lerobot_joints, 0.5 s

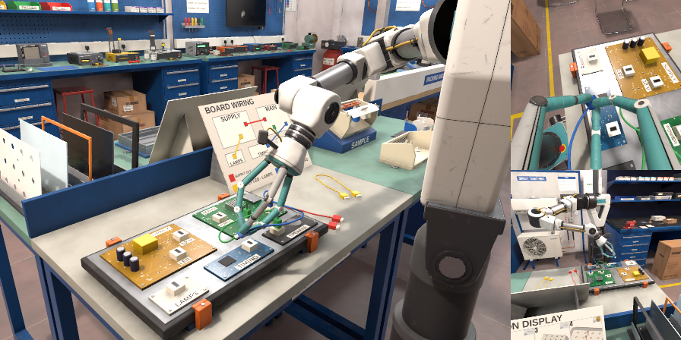R joints 69 66 -96 132 -122 39 -44, 367 -50 976, 30 56 -77, 53 -77 -35, 7, tips 0 -14 198, -1 0 193, -12 7 198. Torso joints 482. Base. Camera 58 574 1377, 39 -85 -37, -91 -42 2
{"j1.pos": 68.7, "j2.pos": 66.2, "j3.pos": -96.0, "j4.pos": 132.5, "j5.pos": -122.3, "j6.pos": 38.6, "j7.pos": -44.2, "grip.pos": 4, "thumb_x.pos": 0.0, "thumb_y.pos": -14.0, "thumb_z.pos": 197.6, "index_x.pos": -0.8, "index_y.pos": -0.2, "index_z.pos": 192.8, "middle_x.pos": -12.1, "middle_y.pos": 7.4, "middle_z.pos": 198.3, "t1.pos": 481.9, "forward.pos": 0.0, "left.pos": 0.0, "turn_left.pos": 0.0}

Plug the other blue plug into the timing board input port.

{"j1.pos": 65.0, "j2.pos": 69.5, "j3.pos": -91.0, "j4.pos": 129.7, "j5.pos": -110.8, "j6.pos": 40.1, "j7.pos": -17.7, "grip.pos": 8, "thumb_x.pos": -1.0, "thumb_y.pos": 8.0, "thumb_z.pos": 188.5, "index_x.pos": -6.8, "index_y.pos": -2.2, "index_z.pos": 190.9, "middle_x.pos": 14.9, "middle_y.pos": -18.7, "middle_z.pos": 181.3, "t1.pos": 482.1, "forward.pos": 0.0, "left.pos": 0.0, "turn_left.pos": 0.0}
